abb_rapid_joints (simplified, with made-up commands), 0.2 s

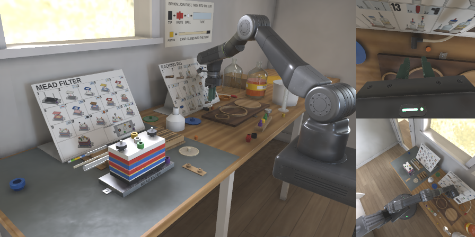R joints 20 68 42 0 71 149, 694 -306 79, -1 1 -100, 18 -98 -1, 28. Torso joints 445. Base. Camera -84 972 522, 58 -73 -36, -78 -63 3
MoveAbsJ [20.5,67.9,41.9,0.3,70.8,148.8], v10, fine, tool0;
g_MoveTo 27.6;
Set_torso [444.6];
Set_base [0.0,0.0,0.0];

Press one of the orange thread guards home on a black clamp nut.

MoveAbsJ [22.4,72.8,35.8,0.2,71.2,151.1], v300, fine, tool0;
Set_base [0.0,0.1,0.0];
